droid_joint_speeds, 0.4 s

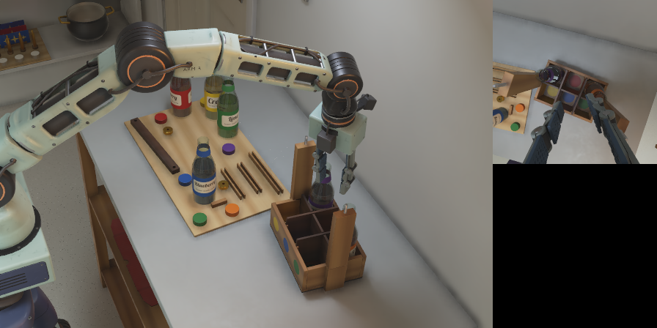R joints 12 50 -3 58 8 68 -47, 680 -130 247, 10 7 -99, 51 -86 -1, 45. Torso joints 437. Base. Camera 35 -1055 1309, 32 66 -68, 91 -41 3

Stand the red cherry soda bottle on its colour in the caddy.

[-0.32, -0.39, 0.02, 0.57, -0.04, -0.21, 0.31, 0.68, 0.000, 0.000, 0.000, 0.000]
